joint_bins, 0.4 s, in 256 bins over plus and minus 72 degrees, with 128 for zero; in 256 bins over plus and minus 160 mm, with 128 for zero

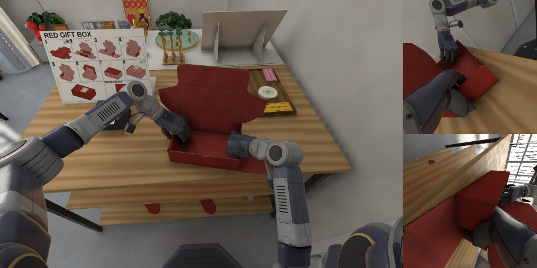R joints 32 3 -29 110 30 -71 -108, 496 -163 26, 74 -21 -64, 9 97 -21, 0, tips 15 39 124, 22 52 126, 5 49 123, -12 46 122, -28 49 109. L joints 28 68 -82 60 107 -75 -87, 523 69 25, 6 -7 -100, 33 94 -5, 25, tips 16 -31 123, 21 -72 125, 4 -71 124, -12 -68 122, -28 -69 109. Torso joints 540. Base. Head -3 52. Camera 107 -3 594, 61 -3 -79, -5 -100 0

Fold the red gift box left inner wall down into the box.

128 128 128 128 128 128 128 0 128 128 128 128 128 128 128 128 128 128 128 128 128 128 128 129 128 128 125 132 126 120 22 128 125 127 128 132 127 128 131 128 128 129 128 128 129 128 128 128 128 128 128 128
